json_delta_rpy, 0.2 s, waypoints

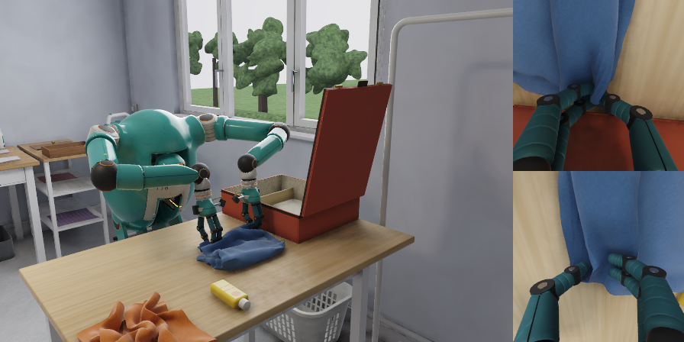R 490 -58 33, 21 0 -98, 98 2 21, 28, tips 0 -23 145, 12 22 146, -12 22 147. L 483 138 35, 9 0 -100, -100 0 -9, 0, tips 0 5 144, 12 -13 144, -12 -8 147. Base. Camera 1625 -822 624, -73 63 -25, 65 76 -1

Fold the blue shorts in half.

{"right": {"position": {"x": -2.0, "y": 0.0, "z": 2.0}, "grip": 0.32, "thumb": {"thumb_x": 0.0, "thumb_y": -9.0, "thumb_z": 0.0}, "index": {"index_x": 0.0, "index_y": 9.0, "index_z": 0.0}, "middle": {"middle_x": 0.0, "middle_y": 9.0, "middle_z": 0.0}}, "left": {"position": {"x": 0.0, "y": 0.0, "z": -0.1}, "thumb": {"thumb_x": 0.0, "thumb_y": -24.7, "thumb_z": -15.8}, "index": {"index_x": 0.0, "index_y": 13.9, "index_z": -6.3}, "middle": {"middle_x": 0.0, "middle_y": 23.1, "middle_z": -12.1}}, "base": {"forward": 0.1, "left": 0.1, "turn_left": 0.0}}
